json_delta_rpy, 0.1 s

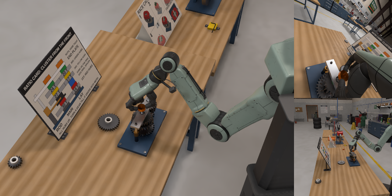R 360 444 158, 0 -1 -100, -11 99 -1, 16, tips 23 32 128, 24 81 131, 8 54 75, -14 51 67. Base. Camera -743 547 1464, 66 -8 -75, -11 -99 0

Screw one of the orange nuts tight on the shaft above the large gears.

{"arm": {"position": {"x": -0.4, "y": -0.6, "z": -2.1}, "rotation": {"roll": 0.5, "pitch": 0.4, "yaw": 0.0}, "grip": 0.01}}
